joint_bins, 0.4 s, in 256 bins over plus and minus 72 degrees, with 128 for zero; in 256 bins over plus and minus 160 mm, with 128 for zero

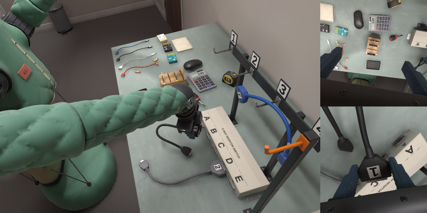R joints -46 130 28 109 105 -45 -109, 775 -384 117, 23 11 -97, 46 86 21, 54. L joints 121 16 -104 66 119 -97 48, 898 8 473, 0 0 -100, 0 -100 0, 110. Torso joints 554. Camera 651 -833 775, 2 67 -74, 98 -17 -12

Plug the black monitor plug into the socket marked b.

121 129 132 122 134 117 94 95 128 128 128 128 128 128 128 255 128
